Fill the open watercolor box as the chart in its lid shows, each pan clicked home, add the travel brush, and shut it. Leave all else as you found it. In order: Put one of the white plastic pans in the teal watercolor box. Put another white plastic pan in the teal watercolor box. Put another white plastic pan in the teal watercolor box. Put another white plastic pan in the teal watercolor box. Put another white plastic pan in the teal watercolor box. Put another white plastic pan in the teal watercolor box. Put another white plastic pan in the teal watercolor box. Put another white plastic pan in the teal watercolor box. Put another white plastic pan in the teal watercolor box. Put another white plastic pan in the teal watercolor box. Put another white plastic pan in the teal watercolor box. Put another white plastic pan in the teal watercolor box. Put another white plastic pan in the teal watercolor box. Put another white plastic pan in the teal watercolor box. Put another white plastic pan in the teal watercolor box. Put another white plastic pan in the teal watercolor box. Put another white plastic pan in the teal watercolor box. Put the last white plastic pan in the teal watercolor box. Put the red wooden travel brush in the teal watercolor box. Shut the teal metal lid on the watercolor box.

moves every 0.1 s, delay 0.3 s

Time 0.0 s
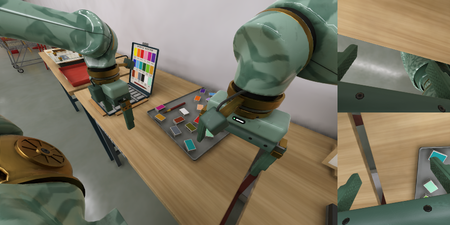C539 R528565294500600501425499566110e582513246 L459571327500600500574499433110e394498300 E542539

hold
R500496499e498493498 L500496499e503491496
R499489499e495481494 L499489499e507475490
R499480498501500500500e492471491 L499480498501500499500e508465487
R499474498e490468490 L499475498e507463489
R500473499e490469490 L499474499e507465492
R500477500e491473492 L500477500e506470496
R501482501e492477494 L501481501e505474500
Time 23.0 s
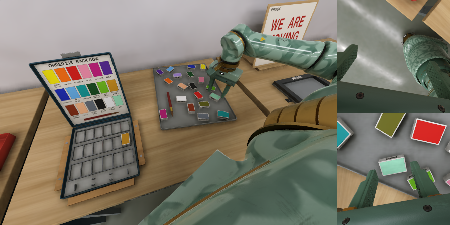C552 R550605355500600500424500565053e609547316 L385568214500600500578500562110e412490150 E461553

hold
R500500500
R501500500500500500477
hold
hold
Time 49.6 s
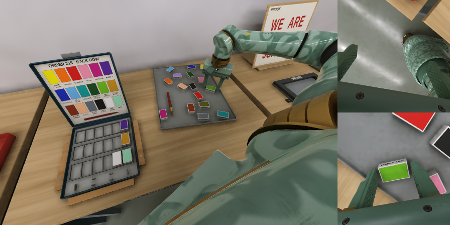C552 R548609370500600500409500541053e603542324 L385568214500600500578500562110e412490150 E461553

hold
R500498500
R500491500
R498482499
R489476492500502500500
R478475484500504500500
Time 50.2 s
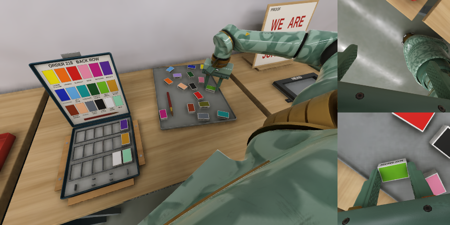C552 R548609370500600500409500541043e602542324 L385568214500600500578500562110e412490150 E461553

R467483476500506500500
R460494471500509500500
R457500470500511500500e479488519
R457501469499512500500e474486521
R457500469500513501500e469485521
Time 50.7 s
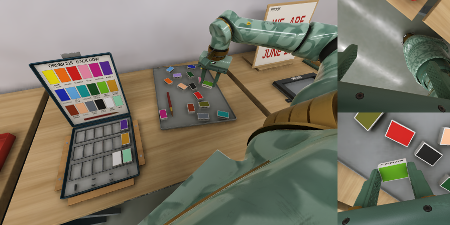C552 R539598363500600501411500546043e600540326 L385568214500600500578500562110e412490150 E461553

R456501469500513501500e468488520
R457501469500512501500
R457501468499512501500
R456501469499513501500
R456501469500513500500
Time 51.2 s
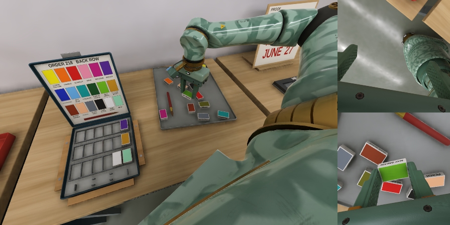C552 R515598347501600501424500565043e585533337 L385568214500600500578500562110e412490150 E461553

R457501469500513500500
R457501469500513501500
R456501469500512501500
R455500469500512501500e444500500
R456500469500513501500
